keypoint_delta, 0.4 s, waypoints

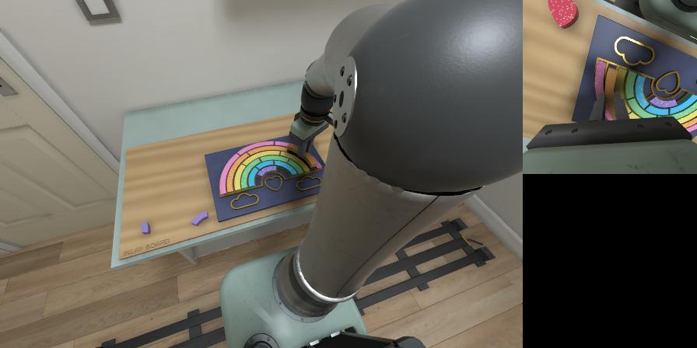R 126 467 409, -2 100 -2, -74 -2 -67, 15. Base. Head -17 55. Camera 1333, 0 82 57, 100 0 0

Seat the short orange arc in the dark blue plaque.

R506514497483500489504500508 B500500500 E499500
